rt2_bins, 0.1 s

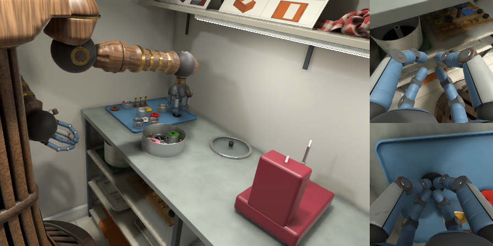R 861 -248 852, 0 -1 -100, -26 96 -1, 9, tips 0 -13 179, 17 1 179, 0 16 179, -12 0 178. L 350 66 763, 57 -66 -49, -32 -73 60, 29, tips 0 25 178, 24 0 178, 0 -24 178, -24 0 178. Base. Camera -539 -890 1495, 84 35 -42, 43 -89 12

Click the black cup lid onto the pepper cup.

0 128 128 135 128 128 128 255 128 128 128 128 128 128 128 128 128 128 128 128 128 128 128 128 128 128 217 128 128 128 128 128 128 128 128 128 128 128 128 128 128 128
